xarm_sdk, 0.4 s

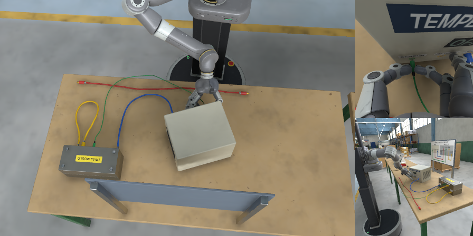R 541 59 916, 62 13 -77, 29 -95 8, 4, tips 0 -16 158, 30 95 176, 0 11 161, -30 95 176. Base. Camera 1247 93 2408, -39 -10 -91, -19 98 -3
arm.set_servo_cartesian([541.4, 58.8, 915.9, 174.0, -39.0, 21.0])
arm.set_gripper_position(24)
arm.move_thumb(0.0, -16.4, 158.3)
arm.move_index(30.3, 95.2, 175.7)
arm.move_middle(0.0, 11.2, 160.8)
arm.move_ring(-30.3, 95.4, 175.8)
base.move(0.0, 0.0, 0.0)

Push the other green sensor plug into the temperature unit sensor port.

arm.set_servo_cartesian([541.8, 58.8, 915.9, 173.9, -39.0, 20.9])
arm.set_gripper_position(35)
arm.move_thumb(0.0, -18.0, 158.3)
arm.move_index(30.3, 95.0, 175.7)
arm.move_middle(0.0, 12.7, 160.8)
arm.move_ring(-30.3, 95.7, 175.6)
